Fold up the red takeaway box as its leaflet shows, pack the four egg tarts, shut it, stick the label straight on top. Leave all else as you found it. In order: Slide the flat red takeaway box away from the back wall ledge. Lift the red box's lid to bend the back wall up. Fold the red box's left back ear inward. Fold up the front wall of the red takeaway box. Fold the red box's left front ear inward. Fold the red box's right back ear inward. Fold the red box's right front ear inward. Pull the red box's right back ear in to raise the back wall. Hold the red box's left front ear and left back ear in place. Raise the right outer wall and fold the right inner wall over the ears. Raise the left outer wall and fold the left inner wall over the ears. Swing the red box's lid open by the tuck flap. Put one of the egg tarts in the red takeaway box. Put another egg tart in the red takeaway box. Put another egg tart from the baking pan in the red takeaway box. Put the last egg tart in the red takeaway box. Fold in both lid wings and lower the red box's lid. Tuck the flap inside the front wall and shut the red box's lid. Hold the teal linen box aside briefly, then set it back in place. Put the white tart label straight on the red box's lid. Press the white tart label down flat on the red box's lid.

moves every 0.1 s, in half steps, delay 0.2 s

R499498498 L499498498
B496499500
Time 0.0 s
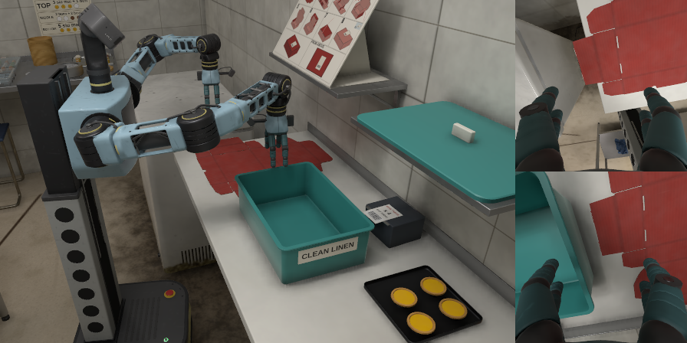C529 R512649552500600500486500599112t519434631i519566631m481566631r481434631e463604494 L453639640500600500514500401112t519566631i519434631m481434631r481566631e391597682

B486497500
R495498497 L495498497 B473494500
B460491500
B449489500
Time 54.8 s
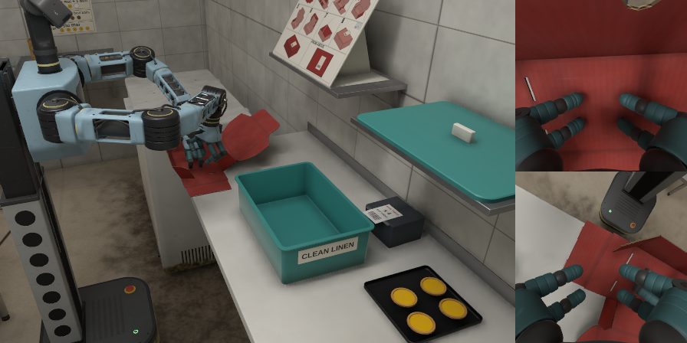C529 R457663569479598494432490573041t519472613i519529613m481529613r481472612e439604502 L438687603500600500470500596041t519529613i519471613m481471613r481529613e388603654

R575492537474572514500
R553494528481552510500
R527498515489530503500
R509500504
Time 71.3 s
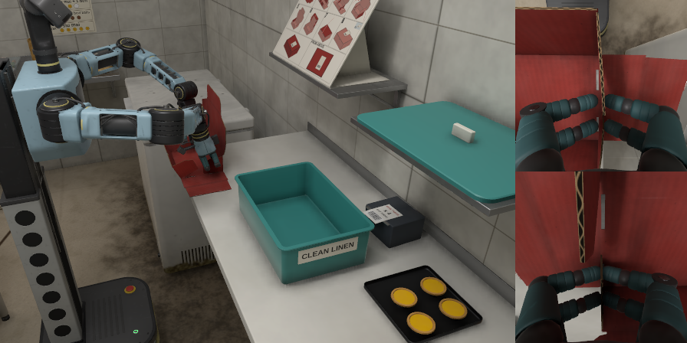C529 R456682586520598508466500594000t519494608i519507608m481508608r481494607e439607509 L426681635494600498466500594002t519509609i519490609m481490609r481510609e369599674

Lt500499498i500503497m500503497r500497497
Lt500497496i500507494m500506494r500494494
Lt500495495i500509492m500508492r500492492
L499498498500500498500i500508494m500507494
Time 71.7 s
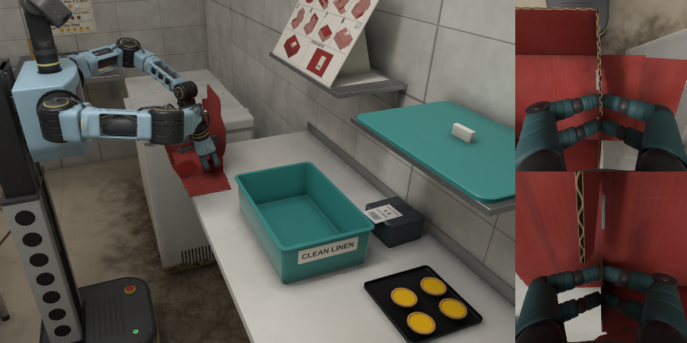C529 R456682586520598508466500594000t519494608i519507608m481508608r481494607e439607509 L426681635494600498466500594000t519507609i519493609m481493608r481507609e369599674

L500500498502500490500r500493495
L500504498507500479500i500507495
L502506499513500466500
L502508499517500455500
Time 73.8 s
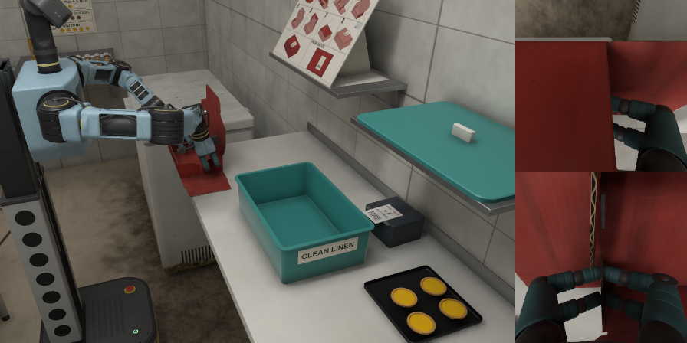C529 R456682585520598508465500594000t519494608i519507607m481508608r481494607e439607508 L430683633551584519466500594000t519506607i519494607m481494607r481507608e353621679

R492500451 L490500450e512544478
R492502451 L492500451e512546476
R491502452 L491500454e512542476
R493504461 L493500463e511532480
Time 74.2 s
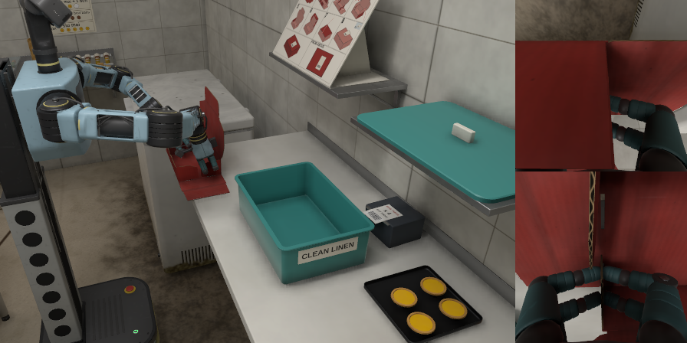C529 R455682579520598508465500594000t519494608i519507608m481508609r481494608e439606501 L429683626551584519466500594000t519506607i519494607m481494607r481507608e355628676

R495504472 L494502474e508524485
R496504483 L496502483
hold
hold
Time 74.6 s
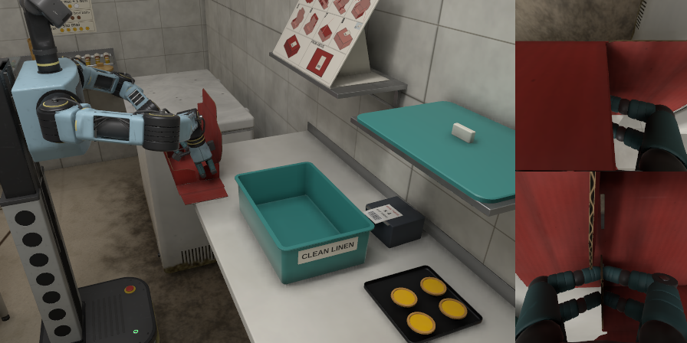C529 R454682574520598508465499594000t519494608i519507608m481508609r481494607e438606496 L428683622551584519466500594000t519506607i519494607m481494607r481507608e356632674

L499500498
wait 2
Rt500502498i500497498m500498499r500501500
Rt500500501i500500501m500500501r500500501
R499500498t500498500i500502500m500502500r500498500
R497494497t500496500i500504500m500504500r500496500
R487474493501500502500t500489500i500511500m500511500r500489500
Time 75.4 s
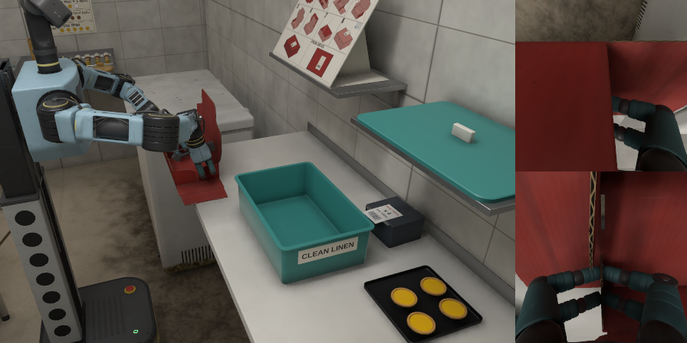C529 R454682573520598508465500594000t519493608i519508608m481508609r481494608e438606496 L428683621551584519466500594000t519506607i519493608m481494607r481507608e357632673

R472450487505498505500t500479503i500520504m500521503r500480504
R455424472511496513500t500482504i500517504m500517504r500482505
R444414453518494519500m500510503
R442428418530494530500i500504502
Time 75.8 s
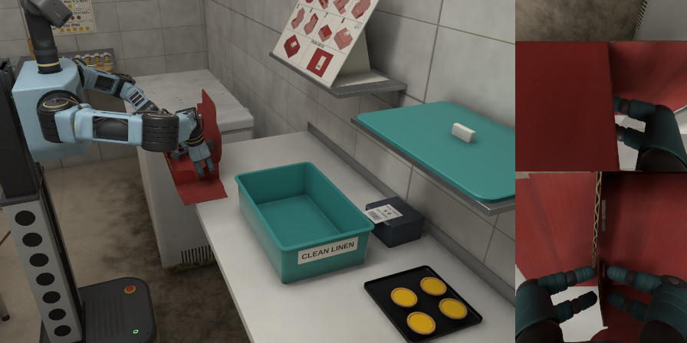C529 R452678572518598509465498594028t519478610i519522610m481522611r481480610e438604492 L428683621551584519466500594000t519506607i519493608m481494607r481507608e357632673

R446450386540494539500t500499501e413500326
R451472364545494544500e382510318
R457490359545494544500
R466522380535496533500
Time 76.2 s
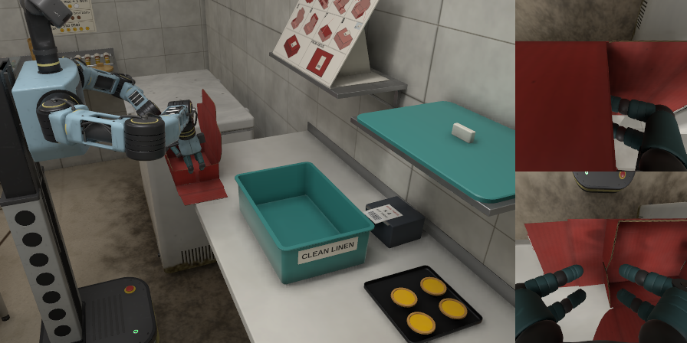C529 R443667560502597525464478591041t519472613i519528613m481528613r481472613e427603468 L428683621551584519466500594000t519506607i519493608m481494607r481507608e357632673

R479554404523498522500
R488570431
R494568451
R495546470
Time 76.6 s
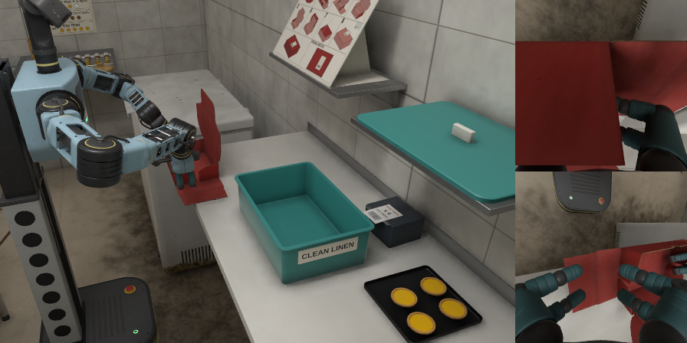C529 R438671542485590542468456584041t519471613i519528613m481528613r481472613e411605452 L428683621551584519466500594000t519506607i519493608m481494607r481507608e357632673

R498526483
R498510493
hold
hold
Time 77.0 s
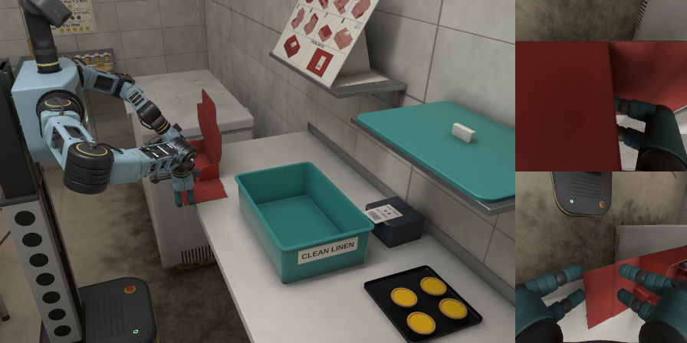C529 R438678537484589543469454583041t519471613i519528613m481528613r481472613e409606451 L428683621551584519466500594000t519506607i519493608m481494607r481507608e357632673

hold
R495528497
R491554494
R490568498
R490560506
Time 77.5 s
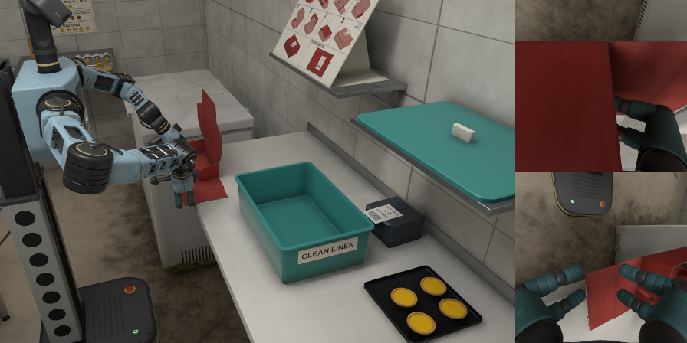C529 R437681537484589543468454583041t519471613i519528613m481528613r481472613e410607451 L428683621551584519466500594000t519506607i519493608m481494607r481507608e357632673

R484534531
R477504552
R479456552
R482416539
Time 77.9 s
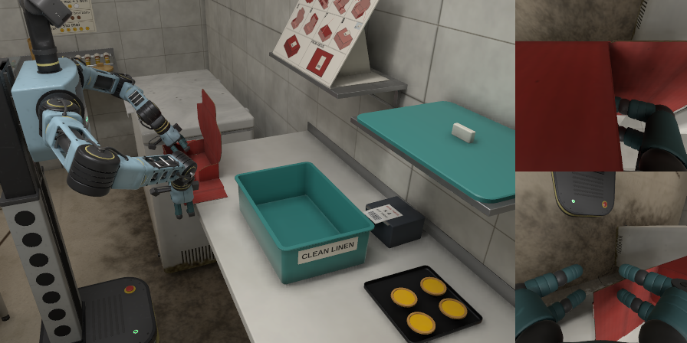C529 R436689539483589543469454583041t519471613i519528613m481528613r481472613e413609454 L428683621551584519466500594000t519506607i519493608m481494607r481507608e357632673

R485390535
R482384541e511470505
R475388558
R469398575
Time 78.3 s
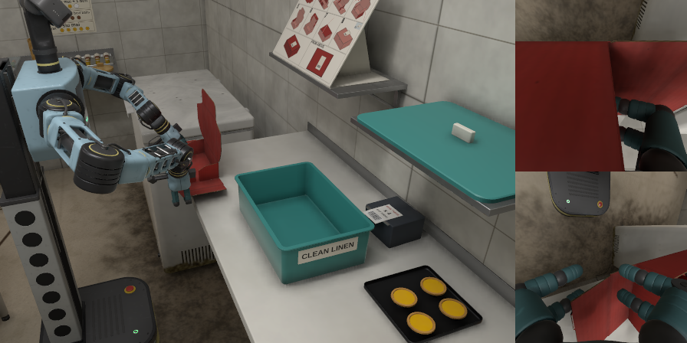C529 R433677545484589543469455583041t519471613i519528613m481528613r481471613e414607454 L428683621551584519466500594000t519506608i519494608m481494607r481507608e357632673

R463416590500500500500
R461432599
R463454592
R469472577
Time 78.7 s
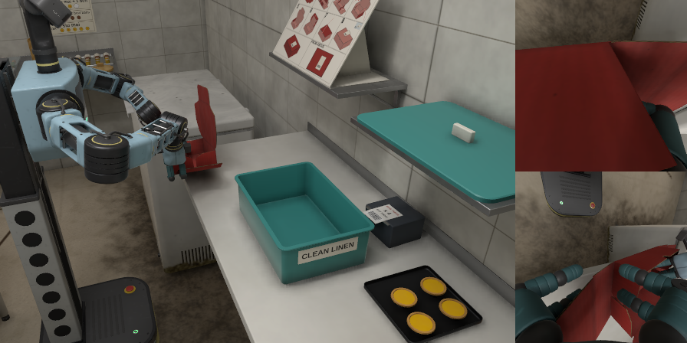C529 R429662557484589542469455584041t519471613i519528613m481528613r481471613e422603461 L428683621551584519466500594000t519507608i519494607m481494607r481507608e357632673

R479486550 Li500506496m500506496r500493494
R488494522
R503502486
R516508452504500501500
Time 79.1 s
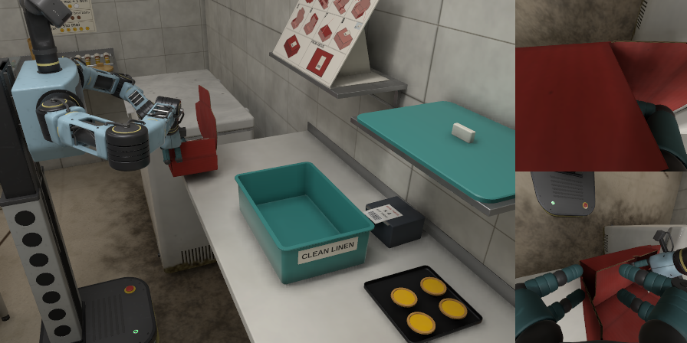C529 R425657568484589542469455584041t519471613i519528613m481528613r481471613e428602469 L428683621551584519466500594000t519507608i519494607m481494607r481507608e357632673

R533518417511500505500
R547526394521500507500
R561534387530500512500
R569540389534500513500
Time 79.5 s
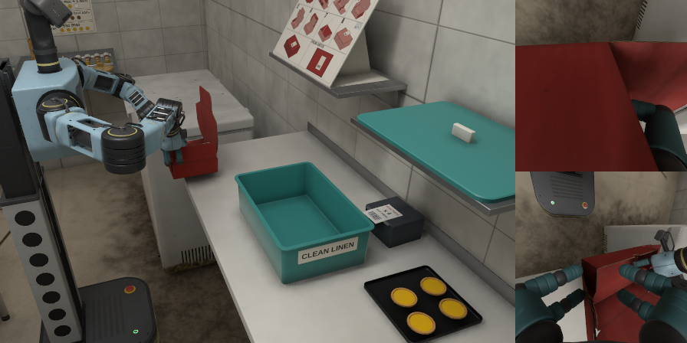C529 R428659561483588545469452582041t519471613i519528613m481528613r481471613e420604459 L428683621551584519466500594000t519506608i519494607m481494607r481507608e357632673

R570542392531500510500
R563542394527500507500
R545530420
R524518454510500502500
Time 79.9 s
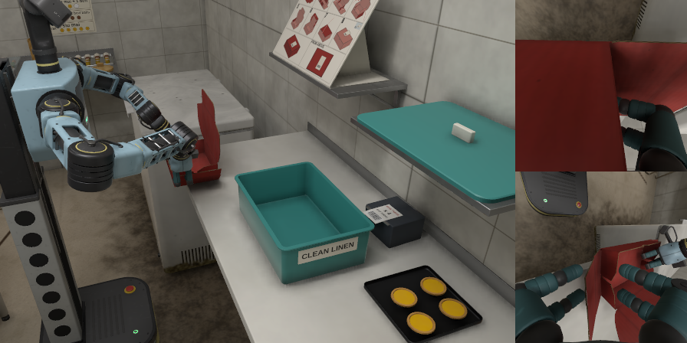C529 R438665544477577559473436572041t519471613i519528613m481528613r481471613e407606449 L428683621551584519466500594000t519506608i519493607m481494607r481507608e357632673

R509506482
hold
hold
hold
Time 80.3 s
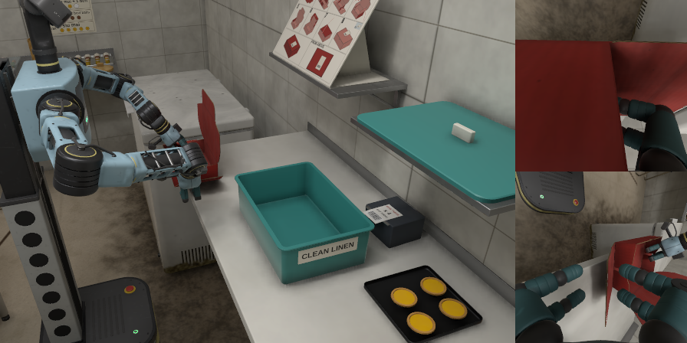C529 R443668536476573564474431568041t519471613i519528613m481528613r481471613e405606448 L428683621551584519466500594000t519506608i519493607m481494607r481506608e357632673

R497520487502502500500
R496542476504504501500
R496560476504504501500
R496560491504504501500
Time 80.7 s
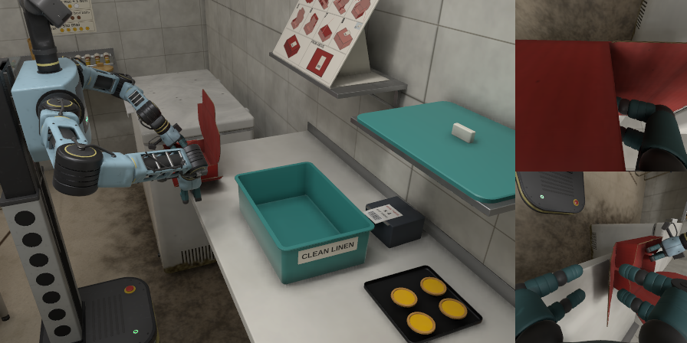C529 R443670535476572565475431568041t519471613i519528613m481528613r481471613e405606448 L428683621551584519466500594000t519506608i519493607m481494607r481506608e357632673

R498532518
R495500544502500500500
R498474557
R499464562
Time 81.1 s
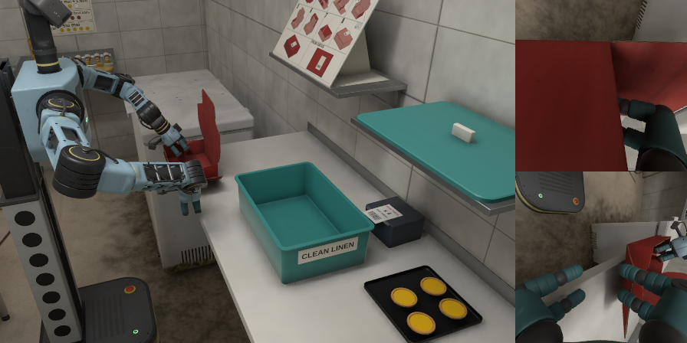C529 R442677536476571566477429567041t519471613i519528613m481528613r481471613e406607449 L428683621551584519466500594000t519506608i519493607m481494607r481506608e357632673

R502464566e537498524
R505466571e542496529
R509468581
R511470587
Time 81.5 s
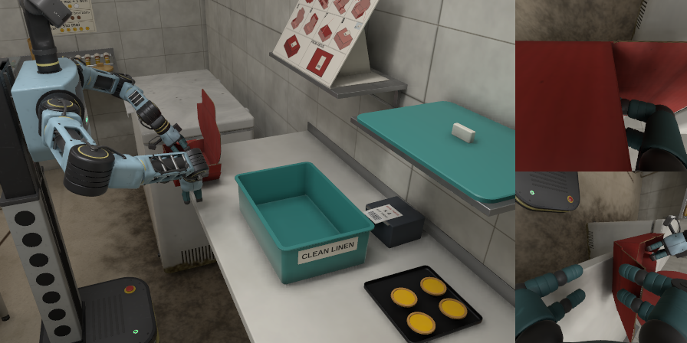C529 R443671546476571567476429566041t519471613i519528613m481528613r481471613e411608452 L428683621551584519466500594000t519506608i519494607m481494607r481507608e357632673

R512478592
R513486590i500501500
R504494583499502498500
R494500573497502497500
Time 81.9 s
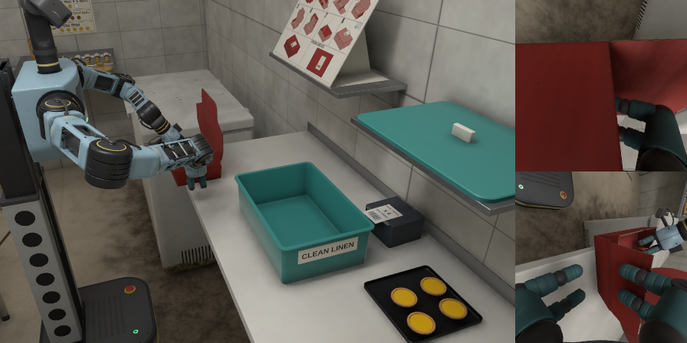C529 R445668559476571566476429567041t519471613i519528613m481528613r481471613e420608460 L428683621551584519466500594000t519506608i519493607m481493608r481506608e357632673

R485508562493500496500
R481516553487500495500e534492544
R483528543481500493500i500501500e536490552
R485536535476500490500e536486554
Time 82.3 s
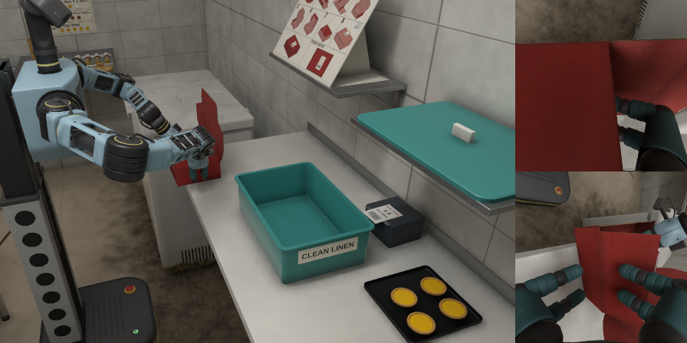C529 R444669570477573564475432569041t519471613i519528612m481528613r481471613e426608467 L428683621551584519466500594000t519506608i519493607m481493608r481507608e357632673

R490540524470502488500e533484551
R493538513466502487500i500502501e530484553
R495528505468500488500e527480550
R498520500472500489500
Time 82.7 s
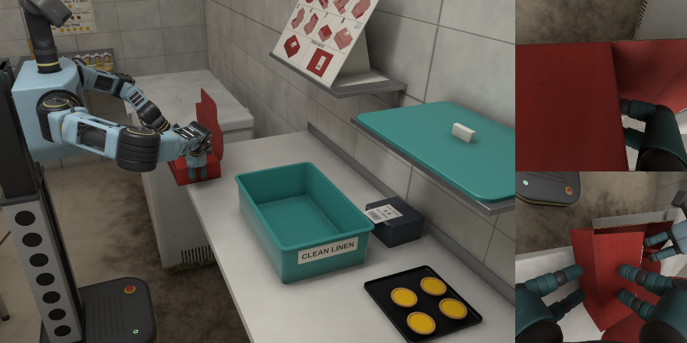C529 R442675574481583553472444578041t519471613i519528612m481528613r481471613e431606475 L428683621551584519466500594000t519506608i519493607m481493608r481507608e357632673

Ri500501500
R500504498489500495500i500501500m500501501
R499502498i500501500
Ri500500501
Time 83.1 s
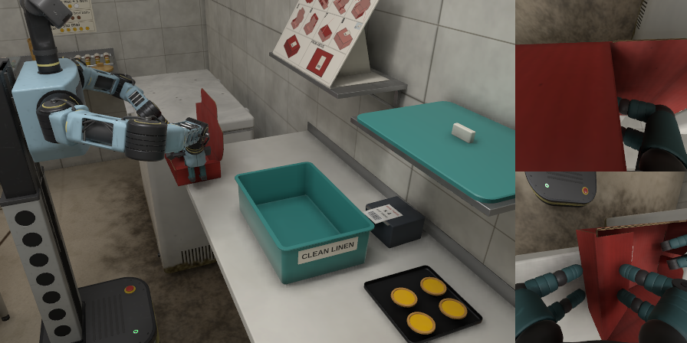C529 R442678574485589542470455584041t519471613i519529613m481528613r481471613e434603480 L428683621551584519466500594000t519506608i519493607m481493608r481507608e357632673

Ri500500501
Ri500499500
Ri500500499
R500500502498500500500t500503497i500501500r500503497
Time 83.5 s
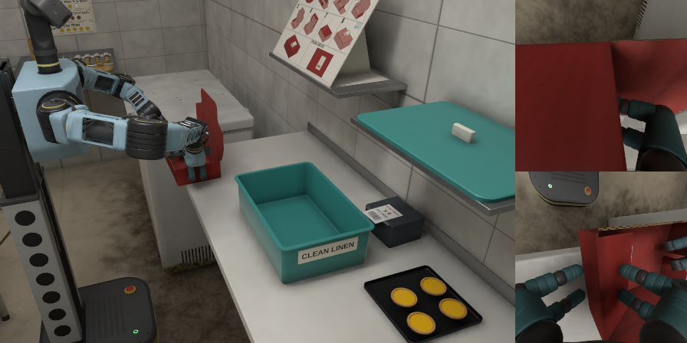C529 R442678574485590541470456585041t519471613i519529613m481529613r481471613e434603480 L428683621551584519466500594000t519506608i519493607m481493608r481507608e357632673

R503504505489498495500
R508508508481494493500
R512512509474492489500t500503498r500503498
R512512509472492489500t500504499r500504499
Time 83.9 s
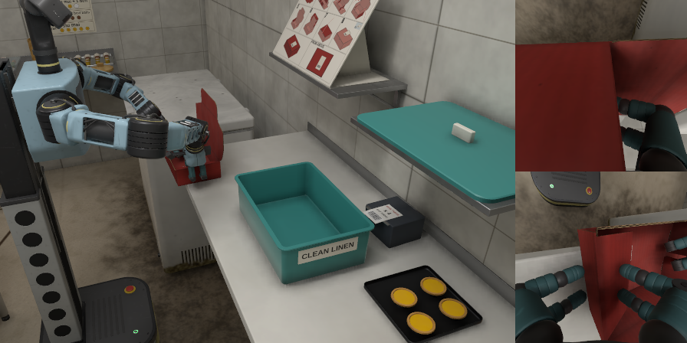C529 R443678574486592537468460586039t519474610i519529613m481529613r481474610e435603483 L428683621551584519466500594000t519506608i519493608m481493608r481507608e357632673

R509512504474494489500t500504499r500504499
R504510499476496490500t500505500r500505500
R501510494478498490500t500505500r500505500
R502508492478500490500t500501500r500505500
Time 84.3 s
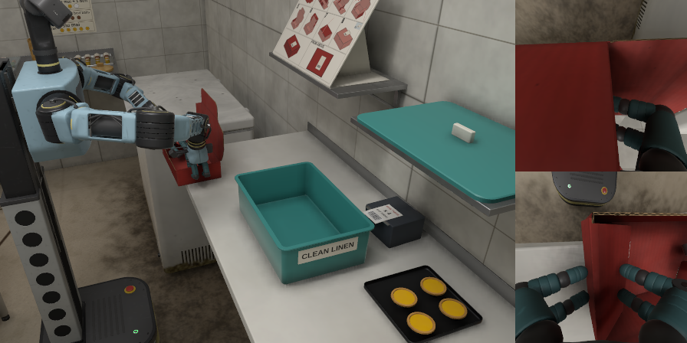C529 R445680575490597524463474589034t519479609i519529613m481529613r481478609e437601491 L428683621551584519466500594000t519506608i519493608m481493608r481506608e357632673

R502506492481500493500t500498500r500505500
R502506492481500493500t500501499i500498499m500498499r500501499
R502504492483500494500t500504498i500494498m500494498r500503497
R501504494485500492500
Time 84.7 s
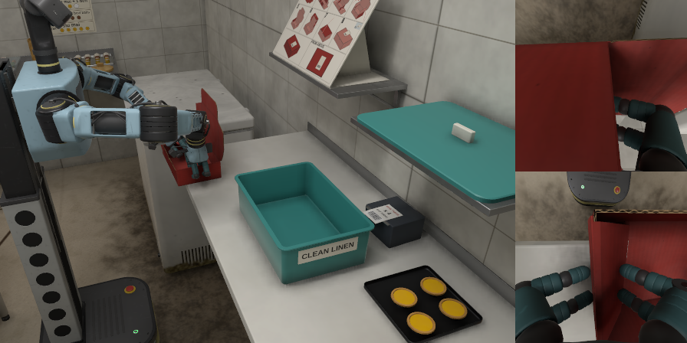C529 R445681574494599513462486591033t519480609i519529613m481529613r481483609e438599496 L428683621551584519466500594000t519506608i519493608m481493608r481506608e357632673

R502502492487500493500t500503499
R502502492487500495500t500502500i500496498m500496498r500503499
R500502492487500495500t500502500i500496498m500496498r500504499
R500504492489500495500t500503500i500496498m500495498r500504499
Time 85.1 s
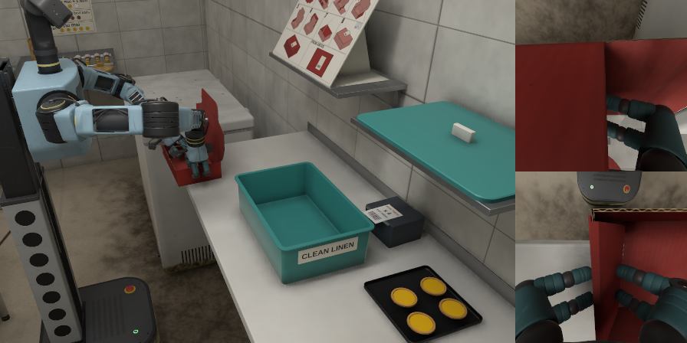C529 R446682573498600505461494592024t519484607i519525612m481525612r481484607e439598499 L428683621551584519466500594000t519506608i519493608m481493608r481506607e357632673

R500504494491500496500t500503499i500495497m500495497r500505498
R500502494493500496500t500506499i500494496m500494496r500507498
R500502494493500496500t500506499i500494496m500494496r500508498
Rt500506498i500495496m500495496
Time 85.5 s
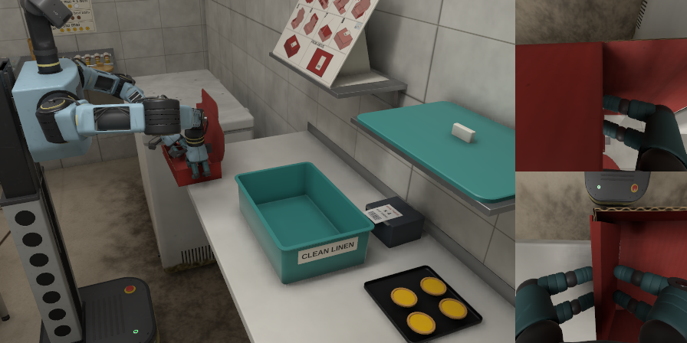C529 R446683571500600500461500592017t519488607i519521609m481521609r481489606e439598501 L428683621551584519466500594000t519506608i519493608m481493608r481506607e357632673

R499500496494500499500t500505498i500495496m500494496r500507497
R499504498492500498500i500494496r500507496
R501512496491500496500t500504498m500493496r500507496e502500525 Lm500507495r500494496
R501520496491500496500t500504497i500493497m500493496r500507496e501498527
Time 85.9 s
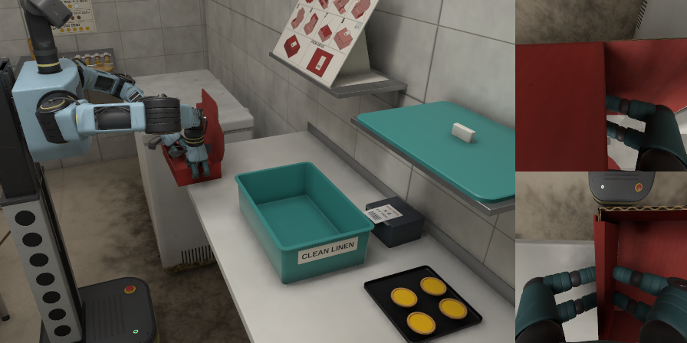C529 R447683571502600496462504592011t519492606i519519608m481520608r481492606e439598503 L428683621551584519466500594000t519506608i519493608m481493608r481506607e357632673

R501526494491500496500t500505497r500508495e501502527
R501532494t500505497i500493497m500492497e501510519
R501536494494500499500i500491495m500491495r500508495e502520517
R501538494e502522517
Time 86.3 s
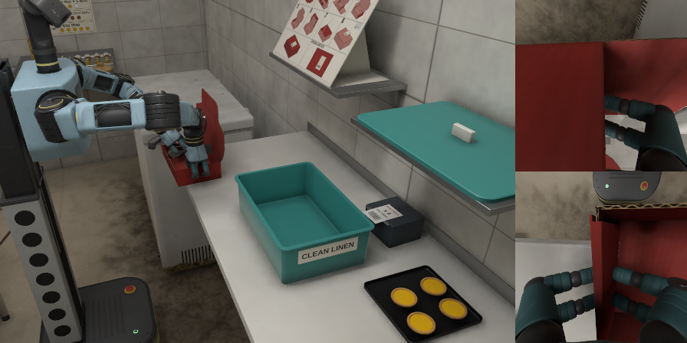C529 R447683571504600493462508592011t519492606i519519606m481519606r481493605e439596505 L428683621551584519466500594000t519506608i519493608m481493608r481507608e357632673

Rt500505498m500490496r500509495
R501532496
R499526498498500501500
R499520498500500502500
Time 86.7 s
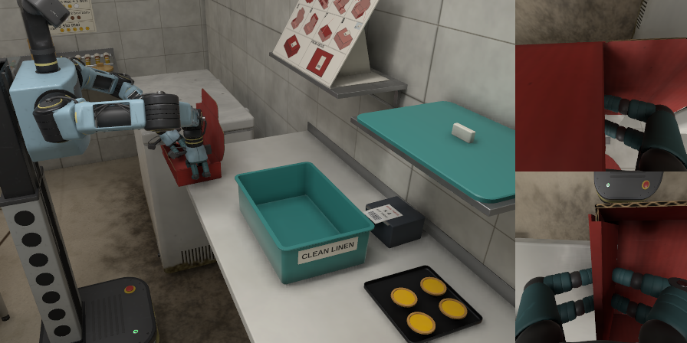C529 R447684570504600493462508592009t519493604i519518604m481518604r481493603e439597506 L428683621551584519466500594000t519506608i519493608m481494608r481507608e357632673

R498514500
R497510503501500502500
R497508503
Ri500496499m500496499r500506499
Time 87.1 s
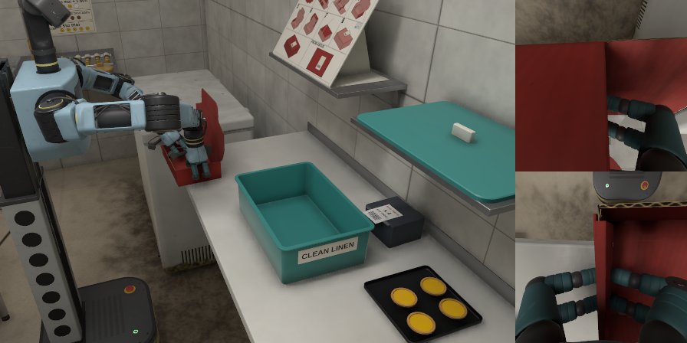C529 R447684570503600494462507592003t519495604i519514603m481514603r481496602e439597505 L428683621551584519466500594000t519506608i519493608m481494608r481507608e357632673

hold
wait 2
R499516498494500499500
R499526496492500498500
R500532494492500498500
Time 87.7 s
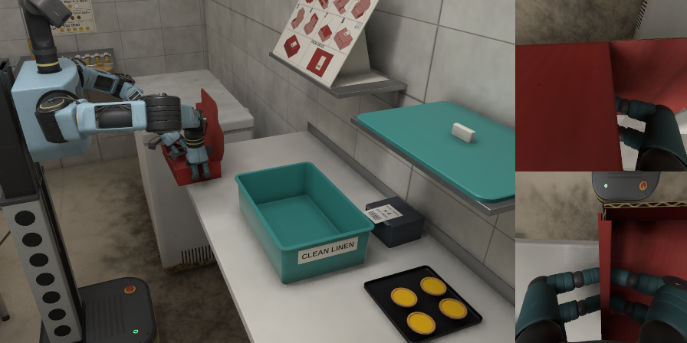C529 R447685571503600494462507592002t519496604i519514604m481514604r481496602e439597505 L428683621551584519466500594000t519506608i519493608m481493608r481507608e357632673

R500534494
hold
R499526496
R499514498
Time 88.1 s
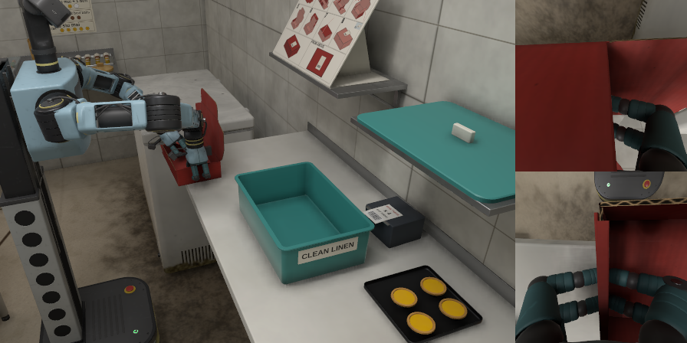C529 R447686570504600492462509592002t519496604i519513603m481514603r481497602e439599506 L428683621551584519466500594000t519506608i519493608m481493608r481507608e357632673

R498506500501498502500
R498498501503498503500
R495490503505500503500
R495490503
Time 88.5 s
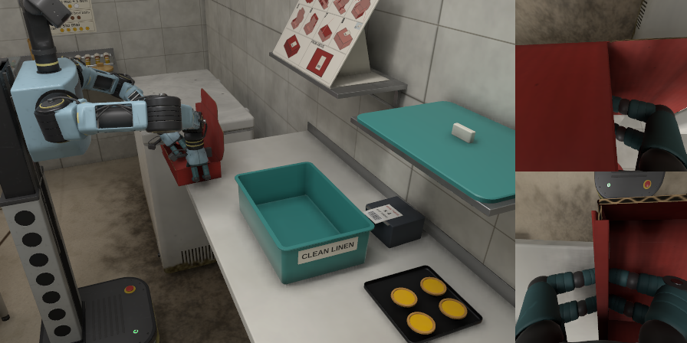C529 R447687570504600492462509592002t519496604i519514603m481514603r481496602e439599506 L428683621551584519466500594000t519506608i519493608m481493608r481507608e357632673

hold
Ri500495497m500495497r500505496
hold
hold
